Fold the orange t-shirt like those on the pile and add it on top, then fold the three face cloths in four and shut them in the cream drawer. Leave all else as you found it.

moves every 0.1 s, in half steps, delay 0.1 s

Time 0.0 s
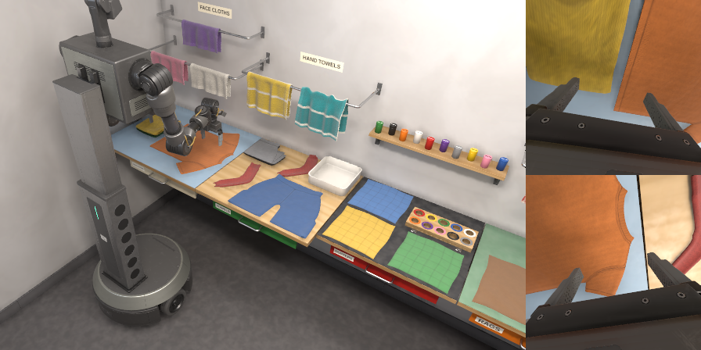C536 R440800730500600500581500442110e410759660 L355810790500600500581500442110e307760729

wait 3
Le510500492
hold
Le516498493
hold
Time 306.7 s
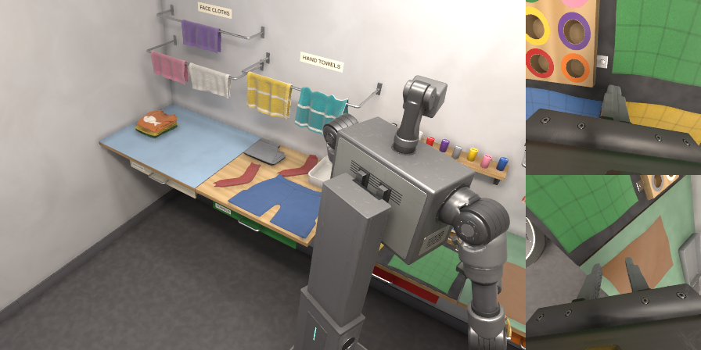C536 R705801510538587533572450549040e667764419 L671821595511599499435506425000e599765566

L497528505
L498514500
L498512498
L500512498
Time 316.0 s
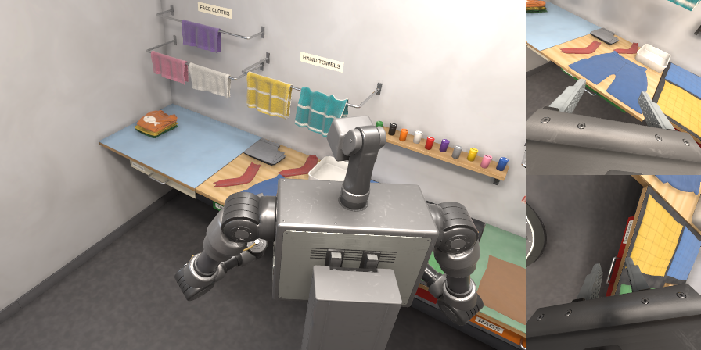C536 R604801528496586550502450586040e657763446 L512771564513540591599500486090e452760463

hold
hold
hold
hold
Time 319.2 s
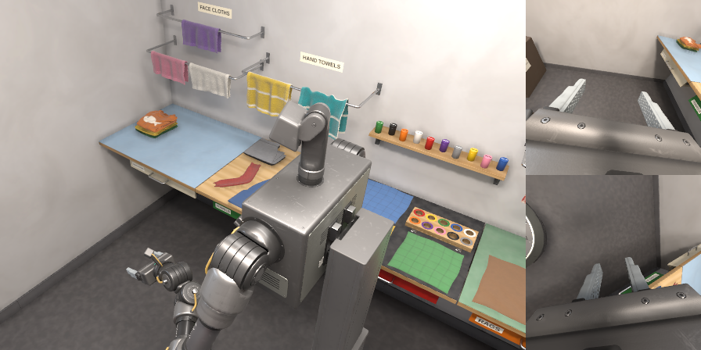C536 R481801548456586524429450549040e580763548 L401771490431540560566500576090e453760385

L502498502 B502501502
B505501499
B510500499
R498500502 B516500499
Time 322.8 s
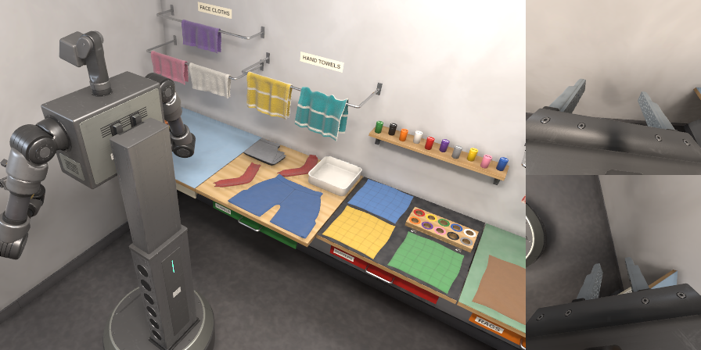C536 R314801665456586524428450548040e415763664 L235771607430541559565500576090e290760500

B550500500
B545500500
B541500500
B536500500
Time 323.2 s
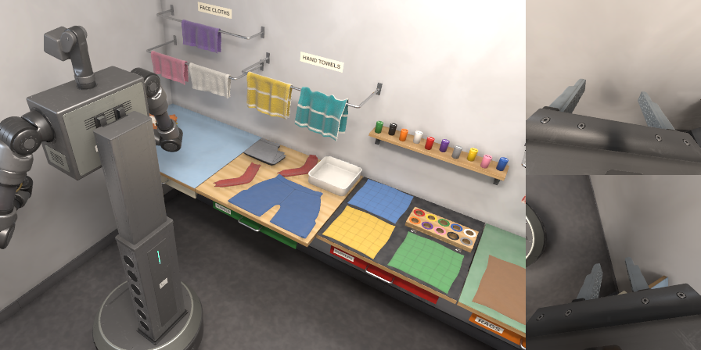C536 R298801677456586524428450548040e398763676 L219771618430541559565500576090e273760512

B531500500
B525500500
B521500500
B516500500
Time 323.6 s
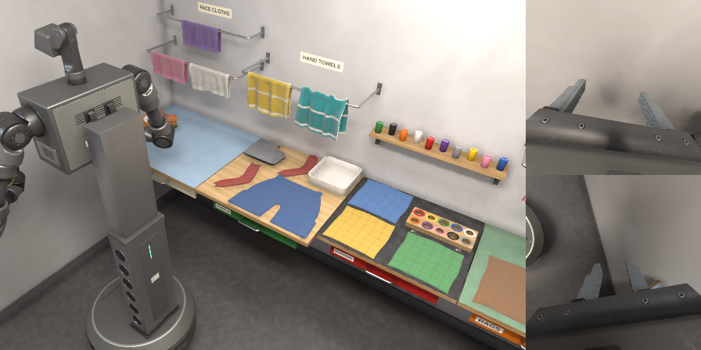C536 R288801684456586524428450548040e387763684 L209771625430540559565500576090e262760520

B510500500
hold
hold
hold
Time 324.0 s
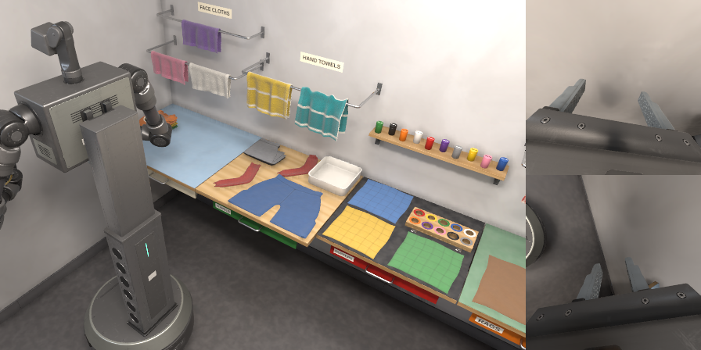C536 R285801686456586524428450548040e383763687 L206771628431541559565500576090e258760523

hold
hold
hold
hold
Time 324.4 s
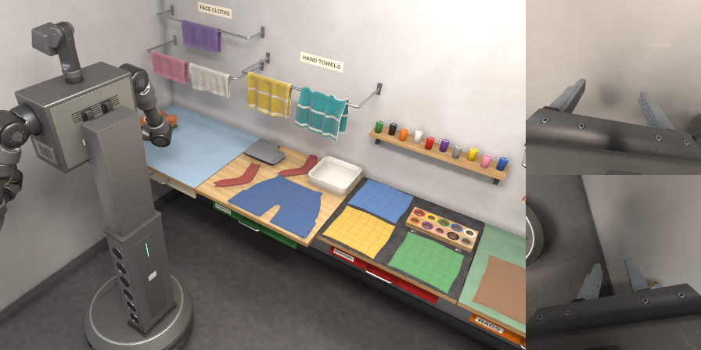C536 R285801686456586524428450548040e384763687 L206771627430540559565500576090e259760522

hold
hold
B500500497
B501500492
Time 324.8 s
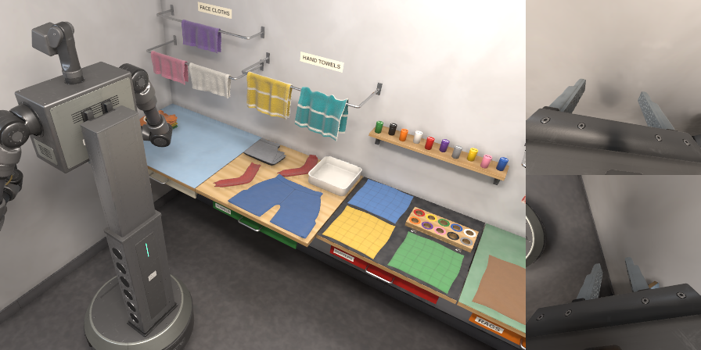C536 R285801686455586524428450548040e384763687 L206771627430540559565500576090e259760522

B503500484
B504500476
R502500502 B504500469
L502500502 B505500462
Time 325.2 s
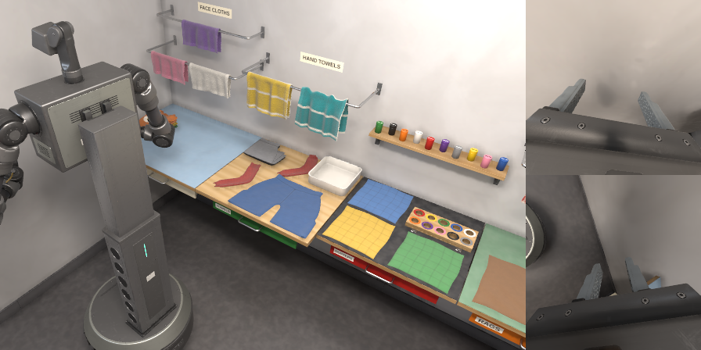C536 R289801689457586526431450552040e387763686 L207771635434540563569500573090e255760526

B507500455
L502500502 B508500449
B508500444
B509499438
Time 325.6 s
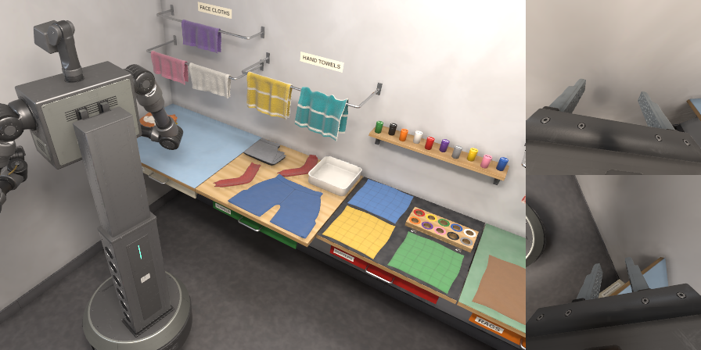C536 R301801698460586531438450560040e396763681 L213771655442540571578500563090e247760540

R502500500 B510499433
B511499428
B511499425
B512499420
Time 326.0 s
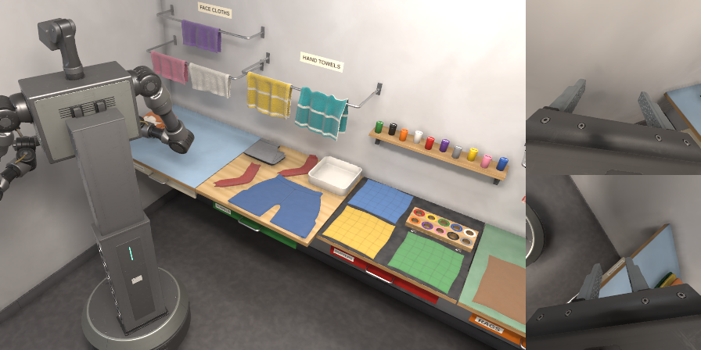C536 R320801707467586538451450571040e410763673 L225771683457540581588500547090e236760562

L502500500 B512499417
R502500500 B513499415
B513499413
B513499411
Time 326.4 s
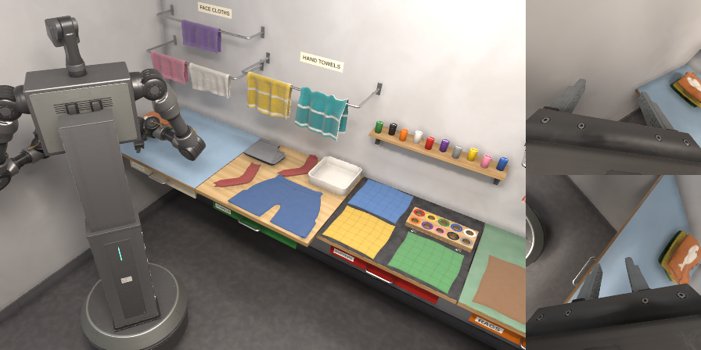C536 R346801714477586545470450581040e424763659 L247771712478540589597500524090e230760592

B513499410
B513499411
L500498500 B514499411
B513499411
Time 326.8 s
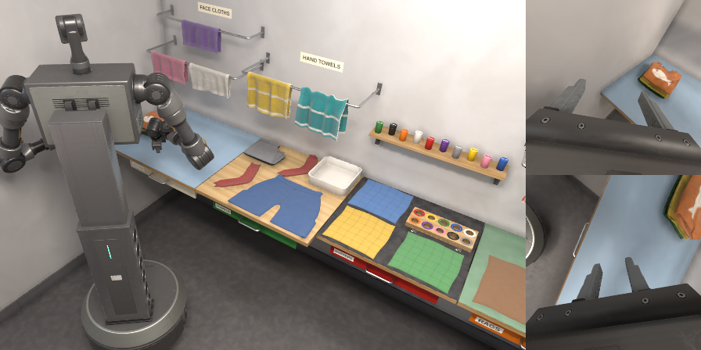C536 R373801714490586549491450586040e436763641 L278771737501540591600500499090e230760626

B513499413
B512499416
B512499421
B511499424
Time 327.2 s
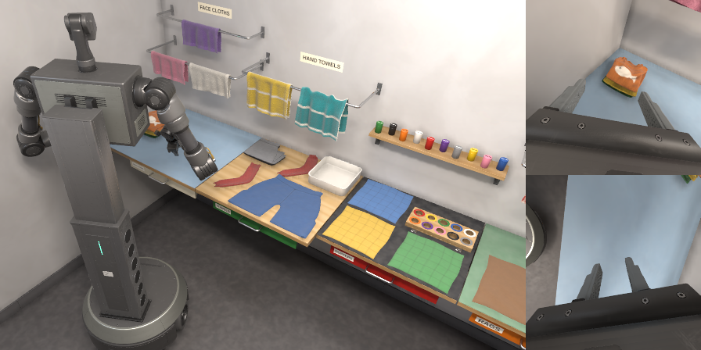C536 R399801707502586550512450586040e442763621 L312771753523540588597500475090e239760657

B511499427
B510499432
B509499438
B509499443
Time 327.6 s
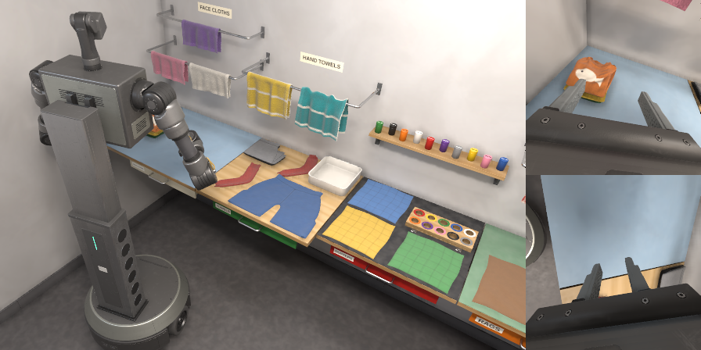C536 R419801697512586549530450581040e443763603 L344771760541540582589500455090e253760681

B508499450
R498500502 L498500500 B507499456
B505499463
L496500499 B504499469
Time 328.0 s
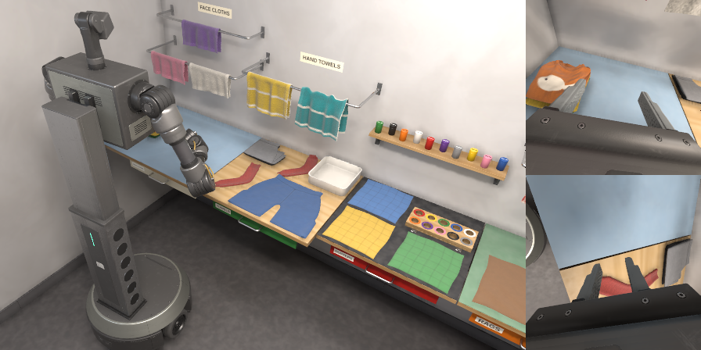C536 R431801688519586547541450576040e442763591 L365771761552540575582500443090e265760696

B503500475
B503500483
R498498502 L498500502 B502500490
L498500502
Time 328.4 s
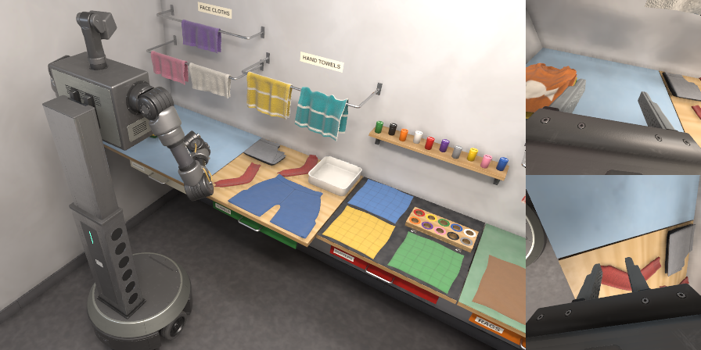C536 R436801683522586545546450573040e441763585 L375771760557540572578500438090e272760703

hold
hold
R500500498
hold
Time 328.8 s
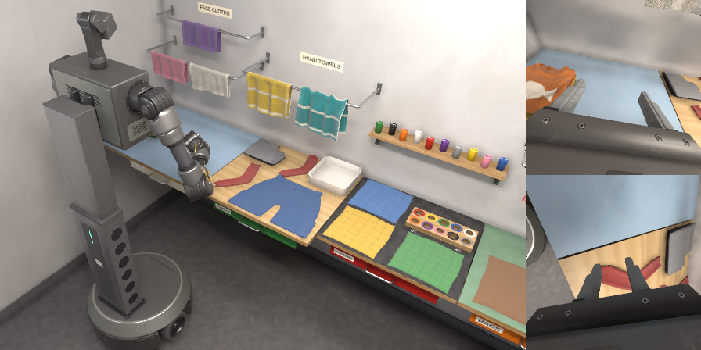C536 R436801683522586545546450573040e440763585 L375771760557540572578500438090e272760704

hold
hold
hold
R502486511504500499505 L504494501510506509460
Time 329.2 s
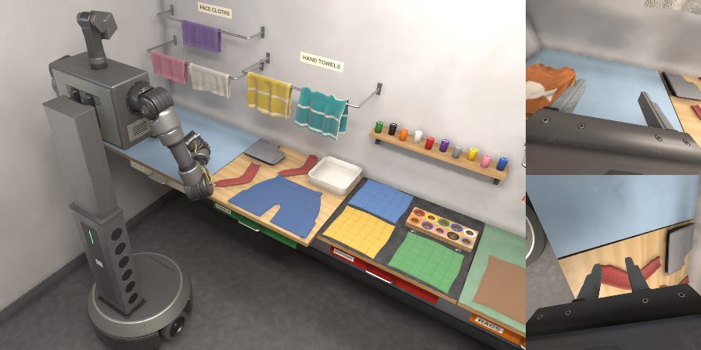C536 R437801683522586545546450573040e441763585 L375771760557540572578500438090e272760704

R503470521509498496500 L509490504518512519460
R506462530510498494500 L513488507523514524460
R506464530510498494500 L513488507523516524467
R504464530511498496500 L513486505523516524500
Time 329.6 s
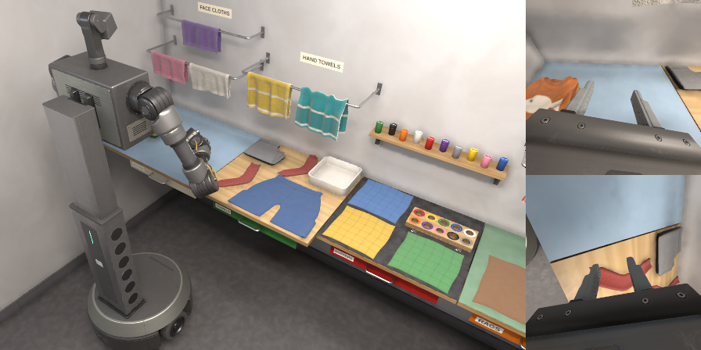C536 R437795687524583550544445571045e446761587 L377769761557539572572518433056e273759705

R504462528511498496500 L511486505523516524500
R502464527511498496500 L511486505523514524500
R504464530512498494500 L511488505523514524500
R506464528510498494500 L513488505523514524500
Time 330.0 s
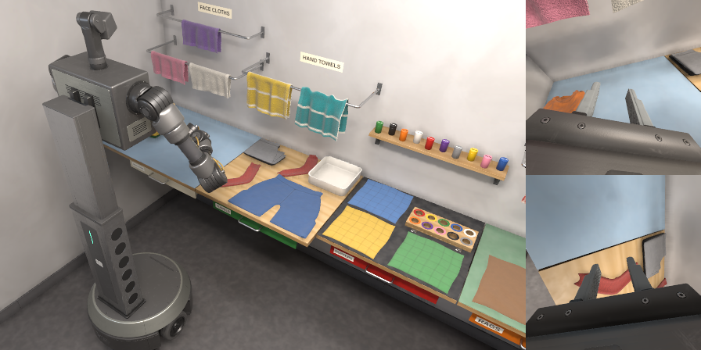C536 R438788693526578557541438567045e454757592 L379766762559537572560540431045e275758709

R506464530509498496500 L513488507523516524500
R502464529511496496500 L511488505523516524500
R502462529512496494500 L509488504523516524500e504486526
R506462528512498494500 L511486505523514524500e504486526
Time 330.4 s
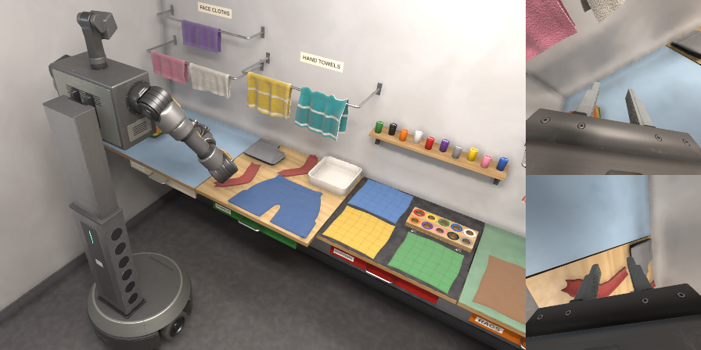C536 R438780699527573563538432563045e464750600 L382764763560536571543560433045e276757712

R506464528509498496500 L513488507523516524500e504486526
R504466528509498496500e538454541 L513488505523516524500e503488521
R499466524509498496500e550438552 L512488503523516524500
R506458528512498494500e556416562 L511486505524514522500
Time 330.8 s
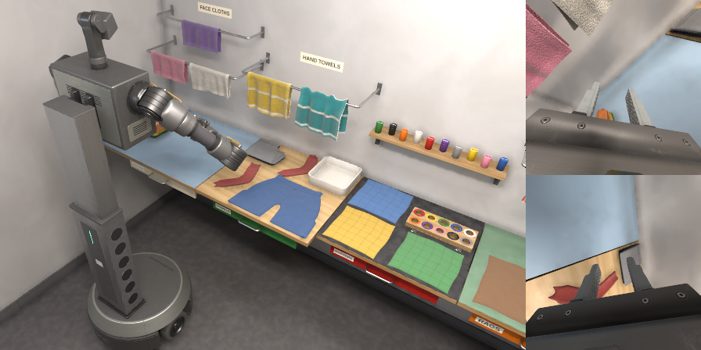C536 R439773705529567568535426558045e474740609 L384761764562535570524577441045e277754717

R502464527511498496500e539430554 L511490507523514524500
R504464530511498496500e533428555 L513488507523516524500
R504464528510498494500e526426555 L511486505523516524500
R504464528510498494500e522424558 L511486505523516524500
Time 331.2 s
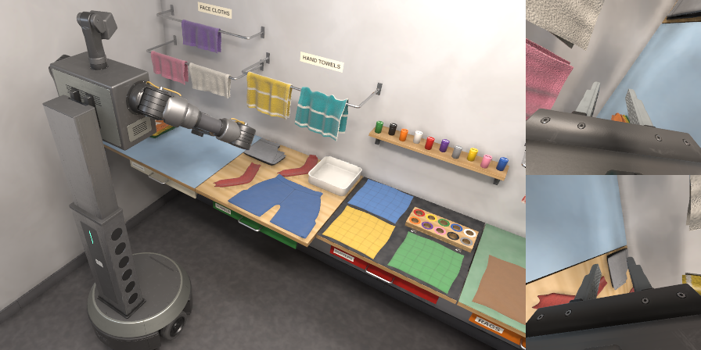C536 R440765711530561574532421553045e484723621 L387759766564534569505588453045e278752721

R502464527510498494500e518424555 L512490503523514524500
R502464527511498496500e510422554 L511488505523514524500
R502462527509498496500e508440545 L511486505522514521500
R501466521507500497500e494516492 L511478505513510515500
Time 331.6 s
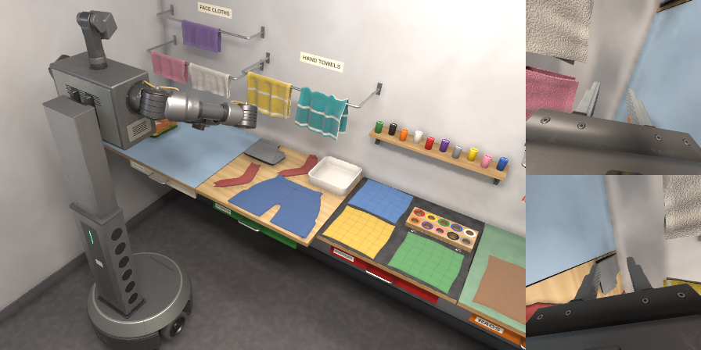C536 R440758716531554578528416547045e487707634 L389757766565534568485594468045e279749726

R500464516e481596448 L510470500
R504468509500502500500e466634433 L511464498499498504500
R510462510500504498500e452614450 L511462496497496503500
R507458514e446594475 L512460501497496503500
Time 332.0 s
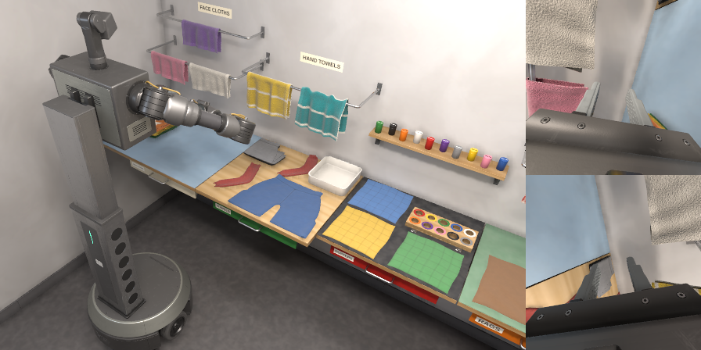C536 R441751720532552579527415545045e483720627 L391751767564535568479593471045e281746729

R506440526500504498500e429592498 L513444505495496503500
R509422533500506498500e422574525 L519424506495496505500
R512410538501508496500e437540551 L521414505494494507500
R512410536501508496500e460506569 L524414501496494507500
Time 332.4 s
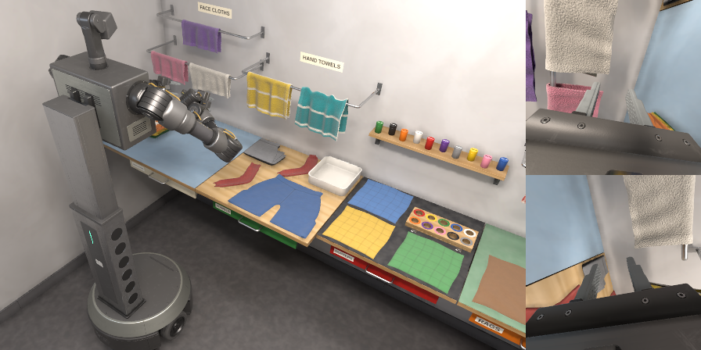C536 R442738725535552578528415545045e468740625 L394738768561540569477592468045e288744734

R512412536503508497500e475484574 L524414501496494507500
R510410535503508497500 L526412504494494507500
R509412535501508496500 L524414503494494507500e586466519
R509412535500508498500 L522414503494494507500e580448528
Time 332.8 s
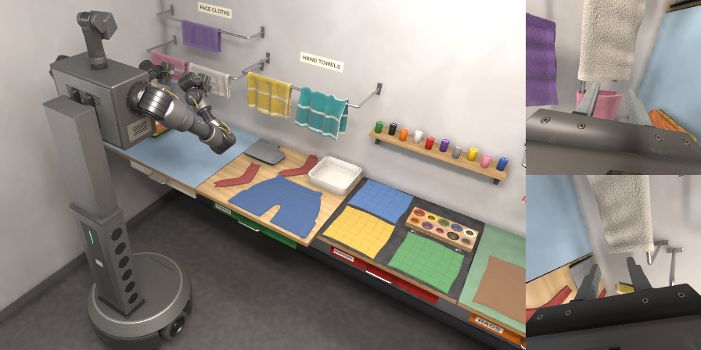C536 R444720732540551576528414542045e461740639 L399721768556545570474589463045e304740737

R507414534500508498500 L522412503496494507500e578440528
R506422530500506498500 L520422502496494507500
R504450517 L514450501
R503482505
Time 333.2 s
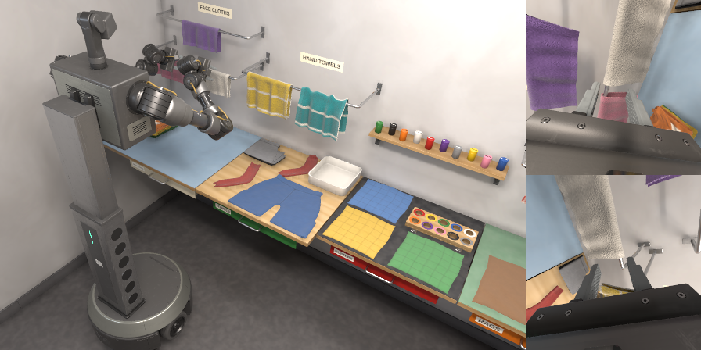C536 R445704739544550574529414541045e457731654 L403704769551550570471587460045e320729743

hold
hold
hold
hold
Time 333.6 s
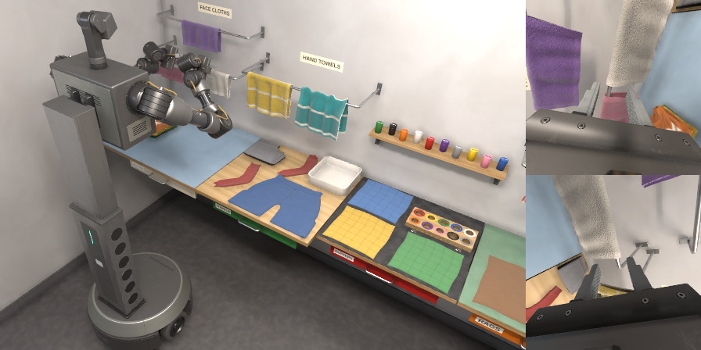C536 R445703739544550574529414541045e456730655 L404703769551550570471587460045e322728743

hold
R500502502
hold
hold
hold
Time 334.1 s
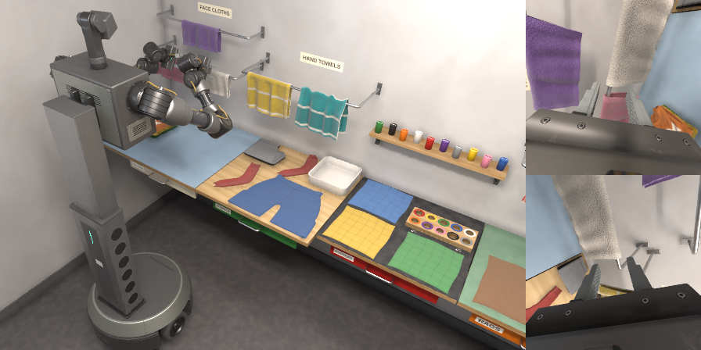C536 R445703739544550574529414541045e457730655 L404704769551550570471587460045e322728743

R514498518488500509500 L509506516498500500500
R529500535475500519500 L516514530496502501500
R534504547470498524500 L520520539494504501500
R533506544470498524500 L519520541494504501500
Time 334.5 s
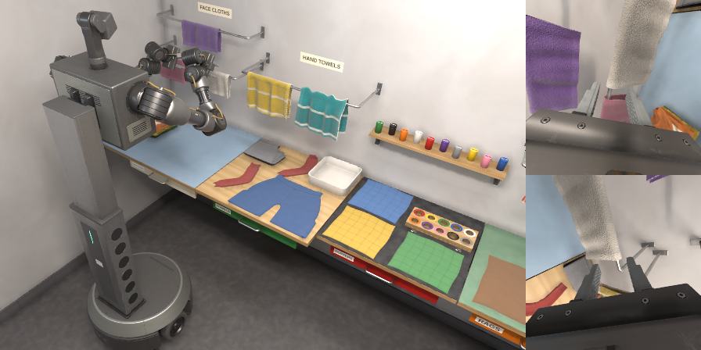C536 R449703743540561568536421550045e450730660 L406705773551551569470586458045e324730741

R532512538470500524500 L519520541494504501500
R529520533468500523500 L518520537496504501500
R530526531468500523500 L516524537496504501500
R524524528470500522500 L516524537496504501500
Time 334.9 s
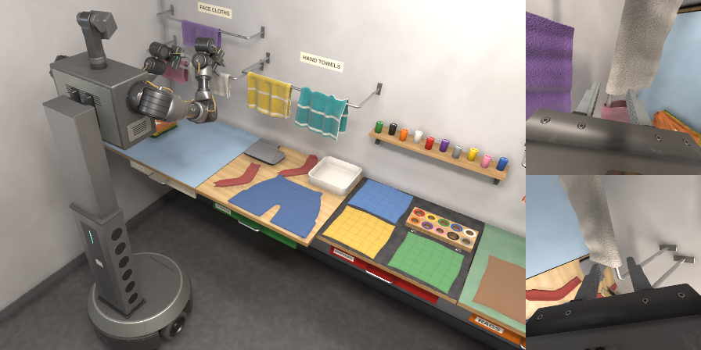C536 R455707752527580553547441566045e439723671 L409710781553555565468584456045e333737731

R514516520480500514500 L511518525
R505506507
hold
L497496497
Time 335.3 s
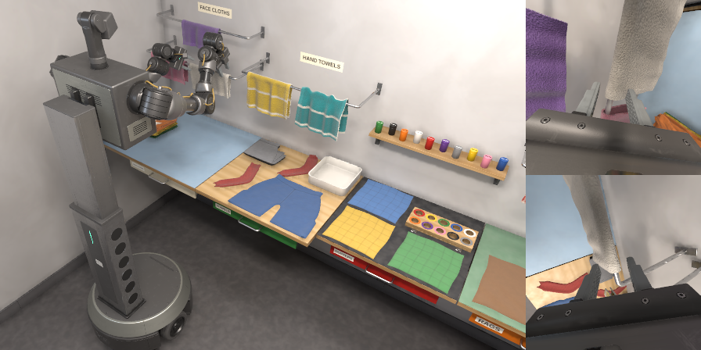C536 R458710755520588543551453572045e436715677 L411713785554556563467583455045e339739725

hold
hold
hold
L502500502
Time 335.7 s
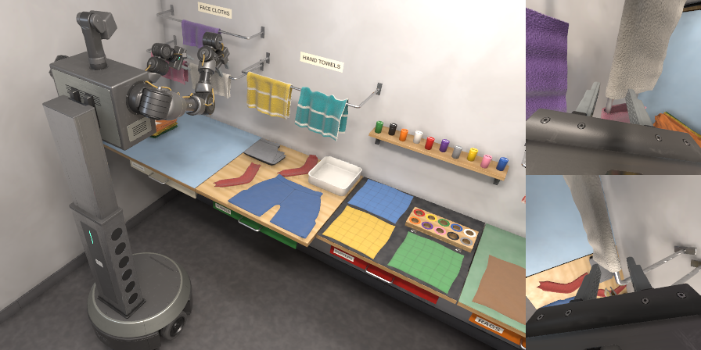C536 R458709755520588543551453572045e436715677 L411712785554556563467583455045e338739725

L500500502
hold
hold
hold
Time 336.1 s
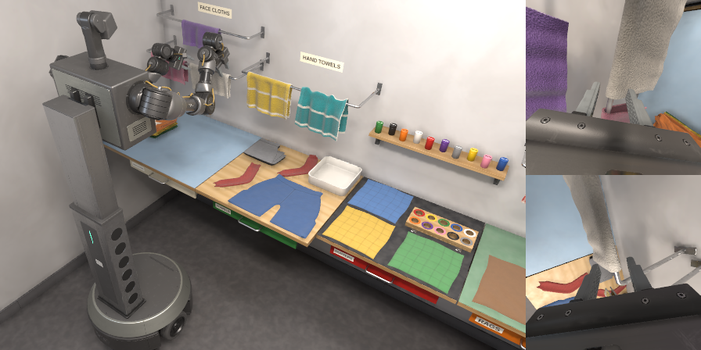C536 R458709755521588543551453572045e437715677 L411713785554556563467583455045e339739725

hold
R503508505 L505504505
R505516507 L510510510
R504522509 L514514511
R506522510 L513514513
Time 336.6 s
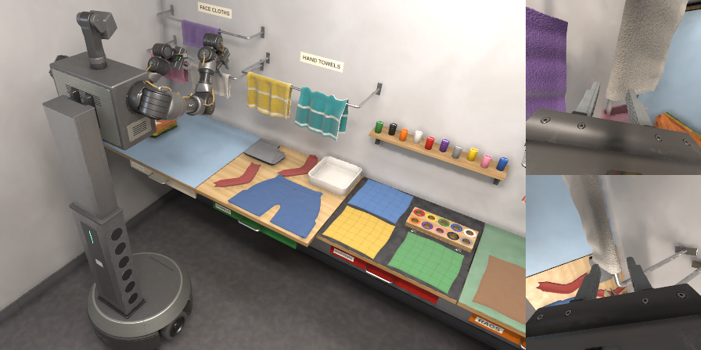C536 R458711756521588543551453572045e436716677 L412713786554556563467583455045e340739724

R506522510 L513512513
R506520510 L513512513
R504520511 L513512513
R504518509 L511512513
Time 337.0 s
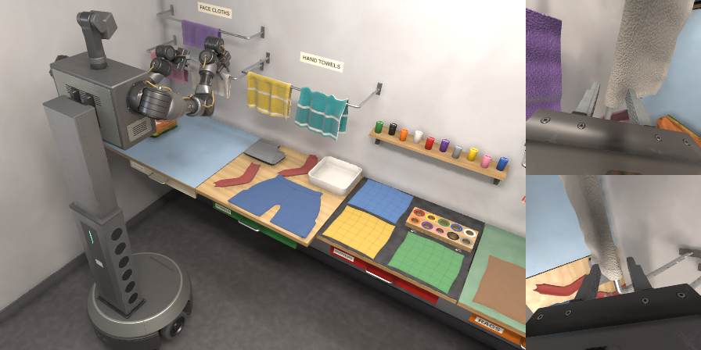C536 R459716758520588543551453572045e436717676 L415716789554556563467583455045e342739721

R503512505 L506508508
hold
hold
R498500500500500500497 L500498500500500500497
